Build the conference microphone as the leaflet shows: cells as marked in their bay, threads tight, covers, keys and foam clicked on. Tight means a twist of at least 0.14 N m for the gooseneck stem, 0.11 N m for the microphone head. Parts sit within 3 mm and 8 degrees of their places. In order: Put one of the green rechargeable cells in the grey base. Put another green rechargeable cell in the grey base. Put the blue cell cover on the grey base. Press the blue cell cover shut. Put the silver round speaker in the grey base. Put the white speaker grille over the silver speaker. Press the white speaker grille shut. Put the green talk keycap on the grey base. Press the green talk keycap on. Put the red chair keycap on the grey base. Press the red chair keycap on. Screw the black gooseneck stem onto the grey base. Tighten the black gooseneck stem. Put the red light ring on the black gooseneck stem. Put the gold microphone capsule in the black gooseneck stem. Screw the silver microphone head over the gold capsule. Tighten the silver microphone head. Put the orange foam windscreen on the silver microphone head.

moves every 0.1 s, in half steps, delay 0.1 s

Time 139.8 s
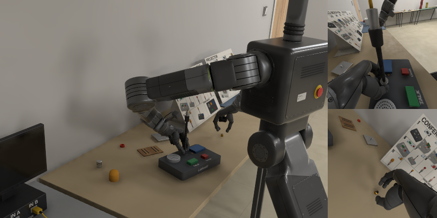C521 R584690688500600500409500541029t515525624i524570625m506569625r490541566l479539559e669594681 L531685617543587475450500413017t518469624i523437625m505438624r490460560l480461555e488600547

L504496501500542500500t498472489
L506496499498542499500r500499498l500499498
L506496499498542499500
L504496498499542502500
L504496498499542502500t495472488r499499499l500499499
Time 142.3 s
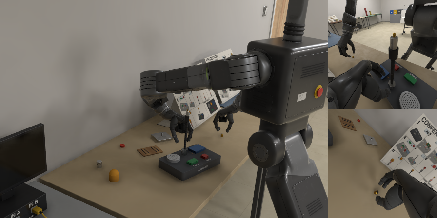C521 R584690688500600500409500541029t515525624i524570625m506569625r490541566l479539559e669594681 L529676623519586453407500463038t516480624i523427625m507426625r490459562l478461556e497603570

Lr500500502l501500502e511544483
Lr500500502e514544486
Lr500500502l501500502e517544488
Lr500501501l500500501e520542491
Lr500501501e522542492
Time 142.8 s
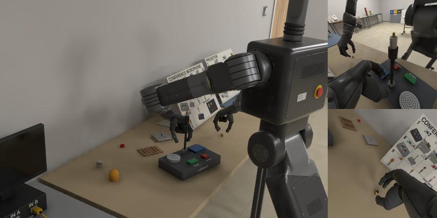C521 R584690688500600500409500541029t515525624i524570625m506569625r490541566l479539559e669594681 L529676623519586453407500462038t516480624i523427625m507426625r490459565l479461559e501614566

Le525540494
Le527540496
L496498499500496500500t499501500i501498500m500499500e524534496
L487502507502486501500e512520492
L472502516506474502500
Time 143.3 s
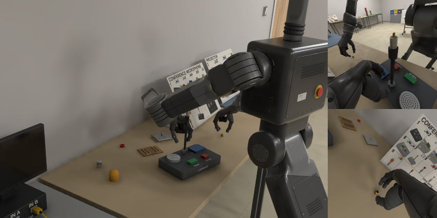C521 R584690688500600500409500541029t515525624i524570625m506569625r490541566l479539559e669594681 L528676623520586454408500460039t515480624i524426625m507426625r490460566l479461559e506623564

L455504528511458506500t500501500
L440504537512444510500
L432506540514436511500
L428506542513430513500
L425508542512428514500
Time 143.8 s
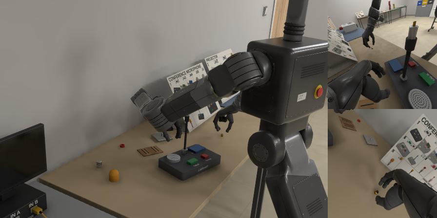C521 R584690688500600500409500541029t515525624i524570625m506569625r490541566l479539559e669594681 L518677632529591470429500430041t515481624i524425625m507425625r490460566l479461559e503623558

L425506540510428516500
L423508536508428519500
L423506533505430519500
L421506529505430519500
L420506523502430520500
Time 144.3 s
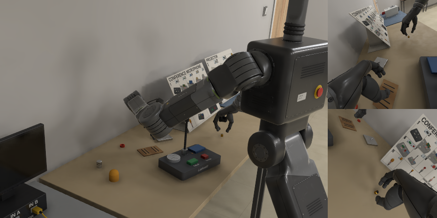C521 R584690688500600500409500541029t515525624i524570625m506569625r490541566l479539559e669594681 L496680643526597496489499401041t515481624i524425625m507425625r490460566l479461559e501625548

L419508515499430520500
L418508509498430519500
L417510505495428519500
L419512502492430517500e509502527
L426518502490434515500e513500544
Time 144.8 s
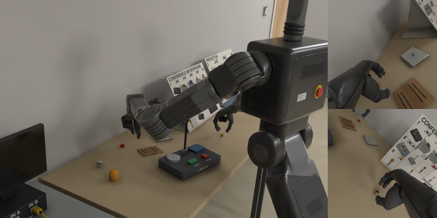C521 R584690688500600500409500541029t515525624i524570625m506569625r490541566l479539559e669594681 L476683647511599505543499410041t515481624i524425625m507425625r490460566l479461559e502626547

L438524501490442512500
L460530502492460509500
L482528501495478506500
L496518499
hold
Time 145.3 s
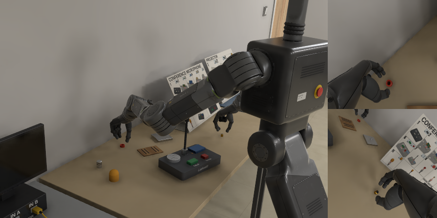C521 R584690688500600500409500541029t515525624i524570625m506569625r490541566l479539559e669594681 L462690647502600500577499436041t515481624i524425625m507425625r490460566l479461559e506626558

hold
hold
L501510498500502503500t500499500
L502520501500504503500t500498500
L503532500t500493499i499502500m500503500r500500499l500500499
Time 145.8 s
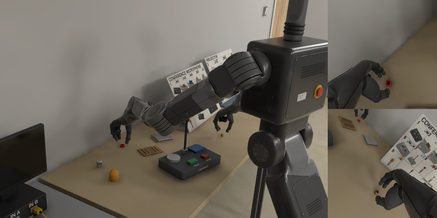C521 R584690688500600500409500541029t515525624i524570625m506569625r490541566l479539559e669594681 L462692647500600500576500435040t515481624i524425625m507425625r490460566l479461559e506627558

L500532500t500495500i500504500m500504500r499500500l501500500
L500522497500498500500t500496500m500504500r500500501l500500501
L500506497500494500500t500497500i500504500m500504500r500500501l500500501
L501500498t500497500i500504500m500504500
Lt500497500i500504500m500504500
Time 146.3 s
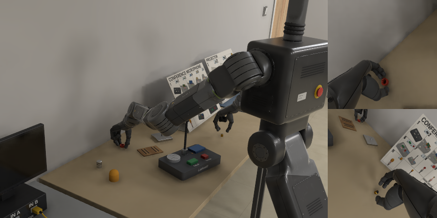C521 R584690688500600500409500541029t515525624i524570625m506569625r490541566l479539559e669594681 L462697648500600500577500436029t515475624i524430625m507431625r490460566l478461560e508628560

Lt500496500i500504500m500504500
Li500504500m500504500
Lt500496500i500504500m500504500
Lt501495500i500504500m500504500
Li500504500m500504500
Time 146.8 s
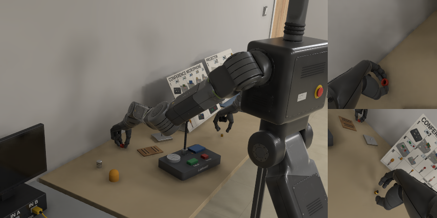C521 R584690688500600500409500541029t515525624i524570625m506569625r490541566l479539559e669594681 L463697648500600500577500436019t514471625i524437625m507438625r490460566l478461560e508628561

Lt501499500i500504500m499500500
Lt501498499i499500500m500501500
Lt501493498i499501499m500502499r500500499l501500499
L501490496t501488497i499503499m500505498r500500497l501500497
L501468496t501487497i499505499m499506498
L502436494r500500497l501500497
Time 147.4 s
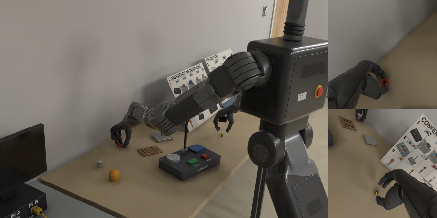C521 R584690688500600500409500541029t515525624i524570625m506569625r490541566l479539559e669594681 L463696648500600500577500437016t515469624i524438625m506439625r490460564l479461558e508628559

L507406488i499506498r500500497l501500497
L513386474500498500500r500500497
L523376462r500500497l500500498e463476444
L530376453500496500500t500489497r500500497l500500498e462474442
L535378443
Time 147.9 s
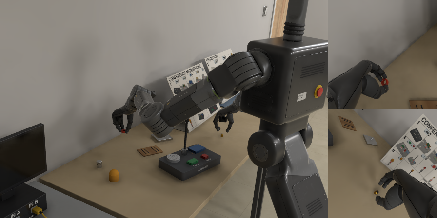C521 R584690688500600500409500541029t515525624i524570625m506569625r490541566l479539559e669594681 L466671642499600500578501437015t515469624i523438625m506439625r490460560l479461554e500623547

L539382439r500499498l500499498
L540382437500498497500
L540384437
L542382438498498499500r499499499l500499499
L546384442498498499500e475458480
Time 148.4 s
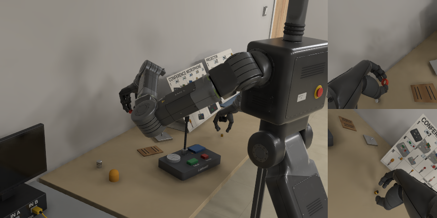C521 R584690688500600500409500541029t515525624i524570625m506569625r490541566l479539559e669594681 L475644629499600501579501439015t515469624i523438625m506439625r490459558l479460552e494618537

L552382444
L557382451498498499500r500499499l500499500e477452507
L564384459e469428513
L570382467498498499500e462400516
L577386472e466382524
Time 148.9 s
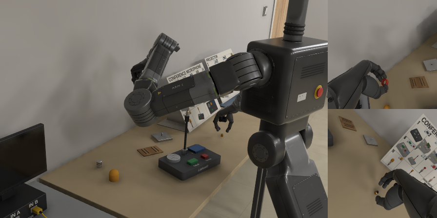C521 R584690688500600500409500541029t515525624i524570625m506569625r490541566l479539559e669594681 L488616616499600501580501441015t515469624i523438625m506439625r490458556l478459551e488606535

L583392482498498499500e474376536
L589396492498498499500e485360544
Re500498500 L593402503498498499500e497348546
L601408509500498497500e512344548
L604442514500496497500e524366553
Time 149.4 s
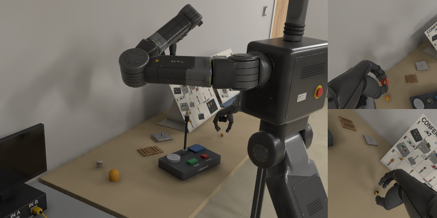C521 R584690688500600500409500541029t515525624i524570625m506569625r490541566l479539559e668594681 L511587613499600501582501442015t515469624i523438625m506439625r490458556l478458551e483566546

L597506513t499490497m500506497r500499499e528410551
L578568511498498499500e523444539
L553608507e515462522
L529624503501498498500e509484517
L514632498501498498500e503528528
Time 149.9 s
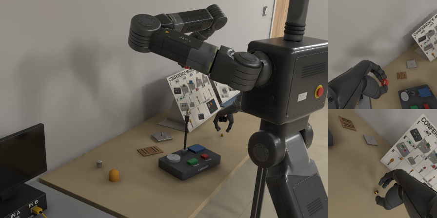C521 R584690688500600500409500541029t515525624i524570625m506569625r490541566l479539559e668594681 L530598616499600500583501444015t513469624i523439625m506439625r490457556l478458551e488551555

L508632496501498498500e498558532
L507624498501498498500
L504602498500498500500
L503574497
L501548496t502489497
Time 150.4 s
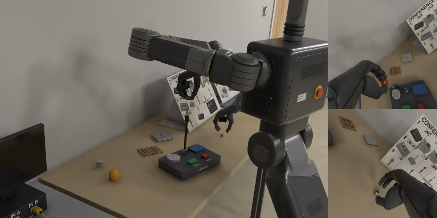C521 R584690688500600500409500541029t515525624i524570625m506569625r490541566l479539559e669594681 L532628616500600500584500446015t513469624i523439625m506439625r490457556l478458551e488566562

L500522497
hold
hold
hold
L498502496503500497500
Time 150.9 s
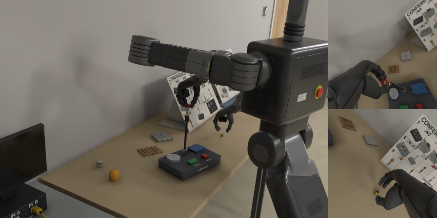C521 R584690688500600500409500541029t515525624i524570625m506569625r490541566l479539559e669594681 L532633616500600500584500446015t514469624i523439625m506439625r490457556l478458551e488568562

L498508496502500494500
L498516496
L500518497
L500518497
L500516497e503502505
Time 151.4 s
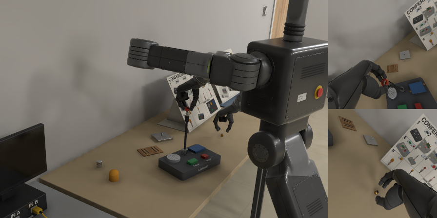C521 R584690688500600500409500541029t515525624i524570625m506569625r490541566l479539559e669594681 L532636616502600501584498446015t514469624i523439625m506439625r490457556l478458551e487571560

L500510497e503500505
hold
hold
L500498497
hold
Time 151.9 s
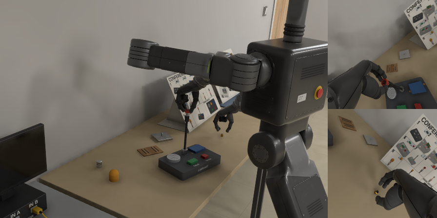C521 R584690688500600500409500541029t515525624i524570625m506569625r490541566l479539559e669594681 L532638616502600501584499446015t514469624i523439625m506439625r490457556l478458551e487571561

L500502497
L500508497
L500514497
L500516497
L500512497
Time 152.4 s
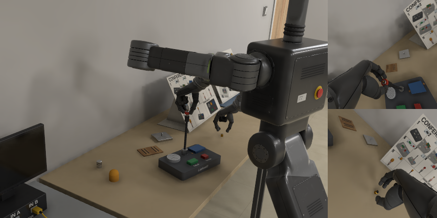C521 R584690688500600500409500541029t515525624i524570625m506569625r490541566l479539559e669594681 L532641616502600501584498446015t514469624i523439625m506439625r490457556l478458551e487573561

L500506497
hold
Lt500489497m500505498
hold
hold
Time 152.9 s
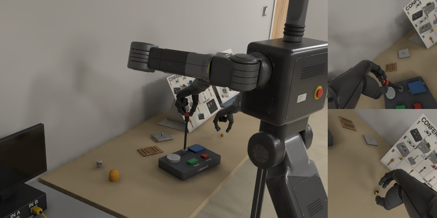C521 R584690688500600500409500541029t515525624i524570625m506569625r490541566l479539559e669594681 L532642616502600501584498446015t514469624i523439625m506439625r490457556l478458551e487574561

hold
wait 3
R501508498500504500500t500501500i499499500m500499500 L498498496500496500500t500495499i500502499m500503499
R501518498500506500500t500506499i499497499m500497499r500500499l500500499 L498498496500494500500t499500500i500501500m500501500
R500528497t500504500i500495500m500495500r500499500l500500501 L500498497t500501500i500499500m500499500
R500530497t500504500e500534487 Lt500501500i500498500m500498500
